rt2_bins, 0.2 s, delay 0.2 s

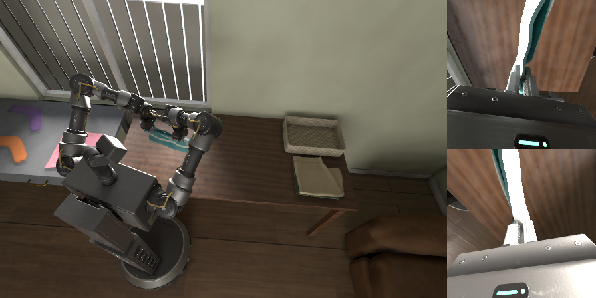R 490 -97 283, 14 0 -99, 99 1 14, 9. L 490 97 284, 14 1 -99, -99 0 -14, 9. Base. Camera -222 -587 1408, 54 18 -82, 36 -93 4

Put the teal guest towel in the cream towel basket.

0 128 129 129 128 128 128 243 128 129 128 128 128 128 243 128 128 128
